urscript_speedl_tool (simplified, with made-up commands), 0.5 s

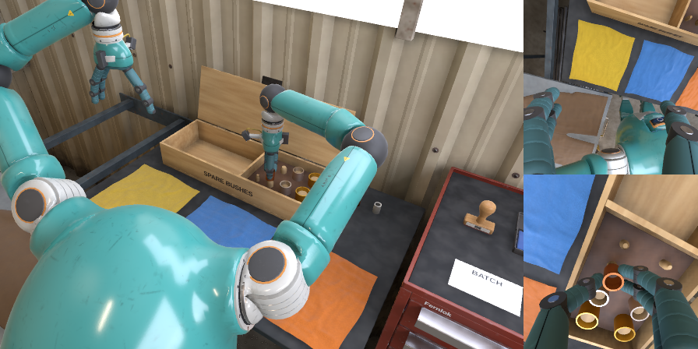R 40 678 875, 0 100 0, 8 0 100, 17, tips 0 -16 145, 12 17 146, -12 19 147. L -318 427 810, 0 100 0, 93 0 -36, 126, tips 0 75 145, 12 -74 147, -12 -74 147. Base. Camera 789, 1 62 78, 100 -2 0

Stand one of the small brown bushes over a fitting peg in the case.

right: speedl(in_tool([-0.002, -0.003, 0.016, 0.00, 0.00, 0.00]), a=5)
right: rq_move(250)
right: set_thumb([0.000, 0.000, 0.000])
right: set_index([0.000, 0.000, 0.000])
right: set_middle([0.000, 0.000, 0.000])
left: speedl(in_tool([0.000, 0.000, 0.000, 0.00, 0.00, 0.00]), a=5)
left: rq_move(0)
left: set_thumb([0.000, 0.000, 0.000])
left: set_index([0.000, 0.000, 0.000])
left: set_middle([0.000, 0.000, 0.000])
set_base([0.000, 0.000, 0.000])
